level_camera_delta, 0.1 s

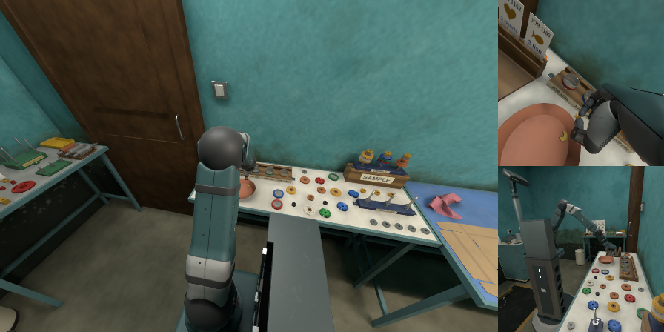R -7 630 675, -4 100 1, 22 0 98, 0, tips 17 35 106, 19 56 108, 7 44 68. Base. Head -79 39. Camera 1497, 0 63 77, 100 0 0

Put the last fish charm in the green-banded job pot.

R542500525500505498499t500501499i501498498m500500500 B500500500 E500500
